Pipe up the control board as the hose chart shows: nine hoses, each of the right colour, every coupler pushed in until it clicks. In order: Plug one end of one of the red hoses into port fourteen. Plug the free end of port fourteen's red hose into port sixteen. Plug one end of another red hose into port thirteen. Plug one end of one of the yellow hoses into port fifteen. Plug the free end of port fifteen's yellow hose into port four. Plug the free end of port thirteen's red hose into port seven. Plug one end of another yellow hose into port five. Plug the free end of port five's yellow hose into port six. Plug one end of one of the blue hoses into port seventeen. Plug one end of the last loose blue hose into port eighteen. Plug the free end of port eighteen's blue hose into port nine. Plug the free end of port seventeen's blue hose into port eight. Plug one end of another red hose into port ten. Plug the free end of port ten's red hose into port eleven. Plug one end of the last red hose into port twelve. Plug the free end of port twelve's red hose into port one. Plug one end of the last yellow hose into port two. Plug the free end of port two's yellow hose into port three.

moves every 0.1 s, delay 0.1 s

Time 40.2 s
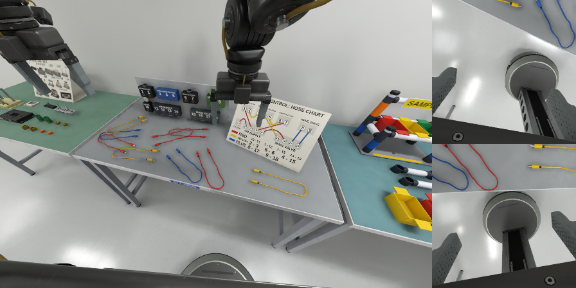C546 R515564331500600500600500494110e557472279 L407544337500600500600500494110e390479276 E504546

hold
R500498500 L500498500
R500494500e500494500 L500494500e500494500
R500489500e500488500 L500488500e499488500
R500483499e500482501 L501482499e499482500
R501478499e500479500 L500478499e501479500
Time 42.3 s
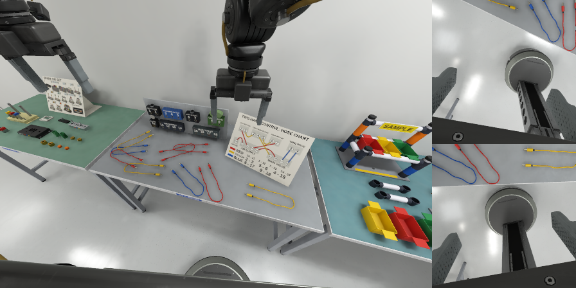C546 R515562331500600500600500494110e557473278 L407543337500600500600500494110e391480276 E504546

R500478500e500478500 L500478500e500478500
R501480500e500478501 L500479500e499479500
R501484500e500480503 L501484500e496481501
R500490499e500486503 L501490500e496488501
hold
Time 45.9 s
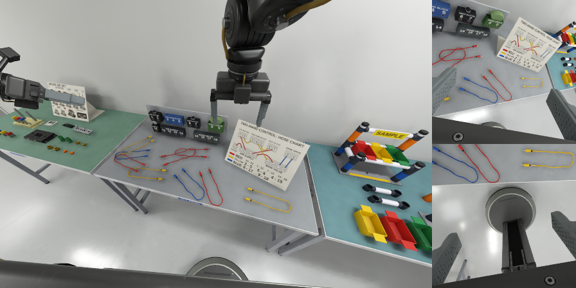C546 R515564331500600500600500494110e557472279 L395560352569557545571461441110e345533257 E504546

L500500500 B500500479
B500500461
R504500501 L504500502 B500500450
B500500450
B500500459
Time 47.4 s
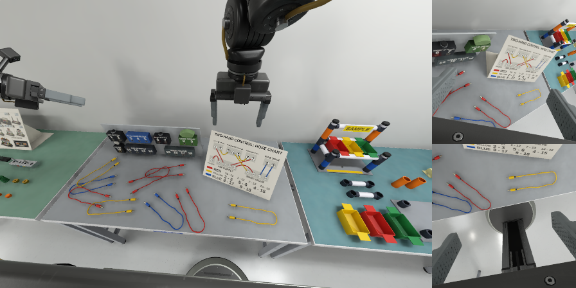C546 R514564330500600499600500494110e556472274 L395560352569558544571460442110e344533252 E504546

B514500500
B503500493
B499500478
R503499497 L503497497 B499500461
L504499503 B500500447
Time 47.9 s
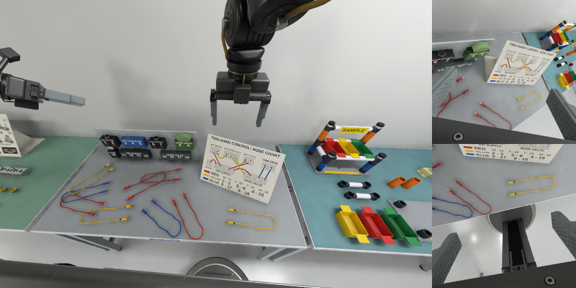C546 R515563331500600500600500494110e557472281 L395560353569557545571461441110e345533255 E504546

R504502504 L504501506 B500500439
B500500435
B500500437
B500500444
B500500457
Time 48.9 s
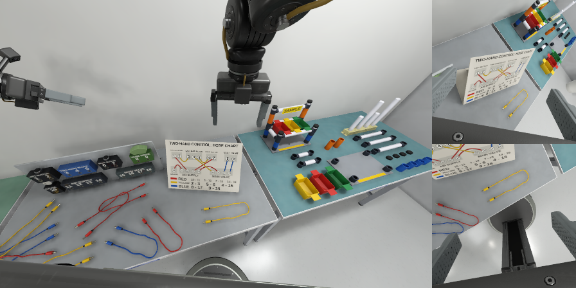C546 R515564330500600500600500494110e558472279 L395560352569557544571461441110e345533256 E504546

hold
R502500500
hold
hold
hold
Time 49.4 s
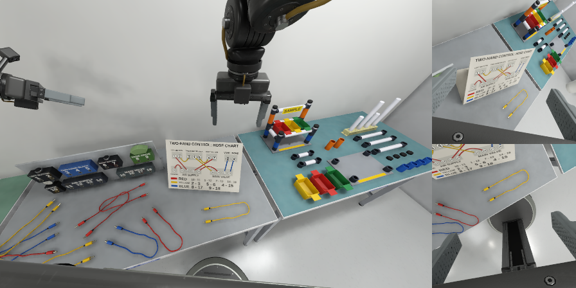C546 R515564331500600500600500494110e557472279 L395559352569557545571461441110e345533257 E504546

hold
hold
E510500
E534500
E567500
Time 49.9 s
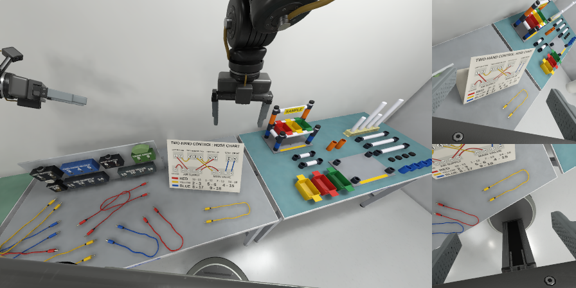C546 R517564330500600500600500491110e558472278 L398560355570557543569461440110e346533260 E505546

E598500
E618500
E622500
E608500
E578500
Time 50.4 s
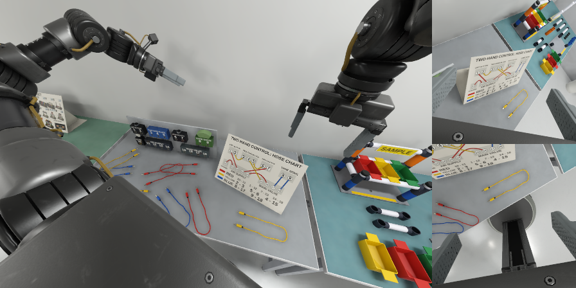C546 R567564307500600500581500441110e575472241 L478560390582557500528461412110e384533336 E536546

hold
hold
hold
hold
hold
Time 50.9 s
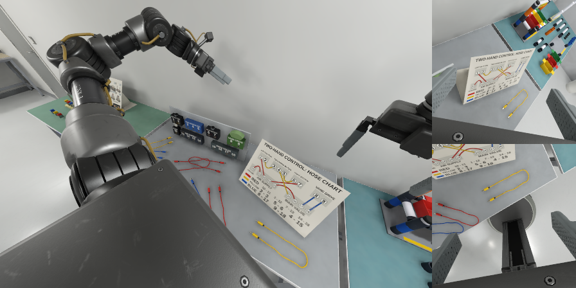C546 R581564292500600500567500425110e576472225 L512560391580557483509461409110e409533358 E548546

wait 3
Le500494498
Le497489495
Le498485494
Le498486494
Le499485494
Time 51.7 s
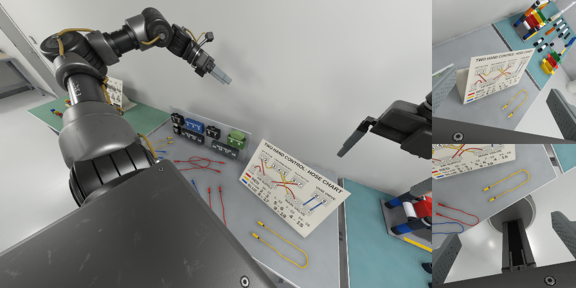C546 R581564292500600500567500425110e576472225 L512560391580557483509461409110e408529356 E548546

L500503498500500500460e499486494
L497512494501501501460e496497496
L493523488502503502460
L490532483503505503460
L489539480504507504460
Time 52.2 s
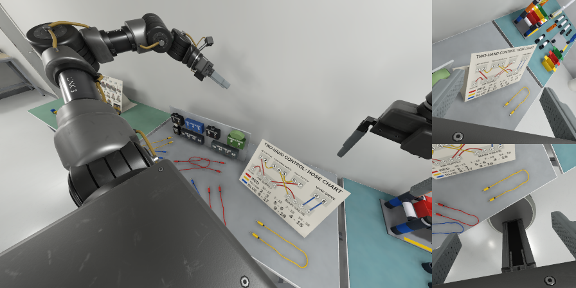C546 R581564292500600500567500425110e575472225 L510564389579559483508462408086e406527354 E548546

L488545477505508505460
L487549476505507505460
L487552475505507505469e490517497
L487552476505507505500
L487553479506507505500
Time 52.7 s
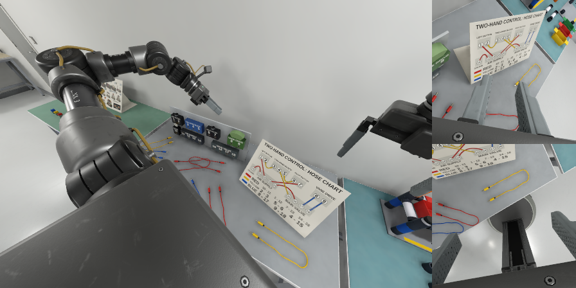C546 R581564292500600500567500425110e576472225 L504588377572566478499470405023e401538354 E548546

L489555482506507505500
L491556487506507505500
L493557492506507505500
L495557497506507505500
L497557502506507505500
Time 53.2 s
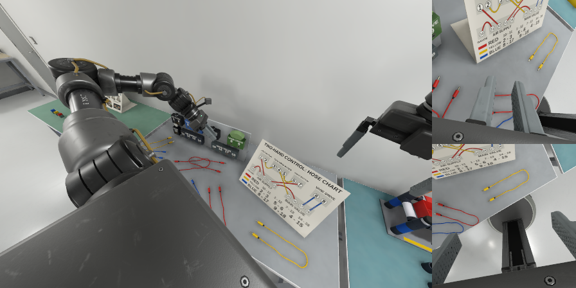C546 R581564292500600500567500425110e576472225 L499617369563574477489480403020e402545356 E548546

L500557507506507504500
L502557511507506504500
L504556515507506504500e520550504
L505554517506506504500
L506554518506505504500
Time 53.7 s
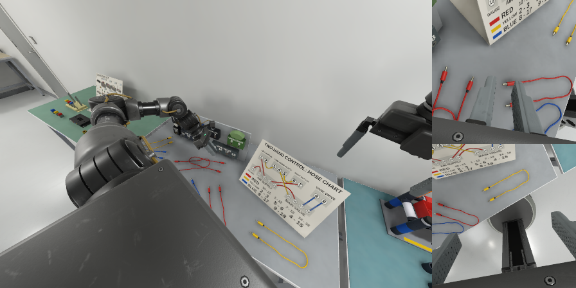C546 R581564292500600500567500425110e576472225 L499646373555580478478489403020e409573358 E548546

L506555518507505504500
L506555516507505504500
L506553514506504503500
L505550511505503502500
L504545508504502502500
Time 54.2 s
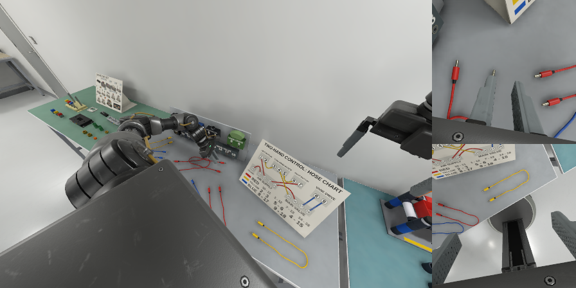C546 R581564292500600500567500425110e576472225 L502675381549585481468497405020e423593359 E548546

L503538505
L502529503
L501516501
hold
hold
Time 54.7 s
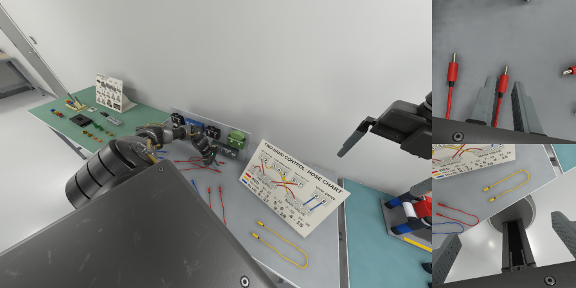C546 R581564292500600500567500425110e575472225 L504692384547587483466500406020e432602358 E548546

hold
L500501500
L501510499500501500500
L501519498500502499500
L501521498
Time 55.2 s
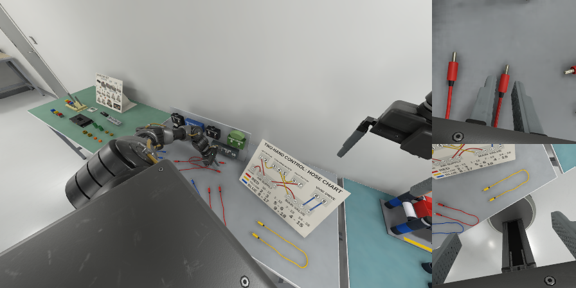C546 R581564292500600500567500425110e576472225 L504694384547587483466500406020e433603358 E548546

L501518499
L501512499
L500508499
L501505499
L501504500
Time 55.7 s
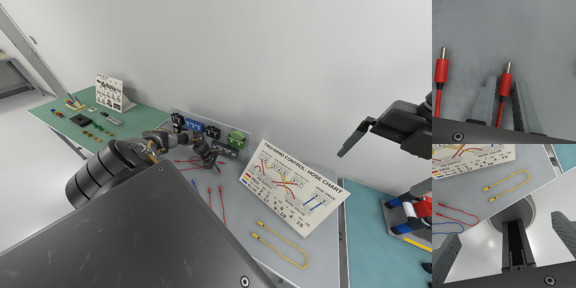C546 R581564292500600500567500425110e576472225 L504702383547586483465500406020e438607356 E548546

hold
hold
hold
L500502500
L500500500500500501479
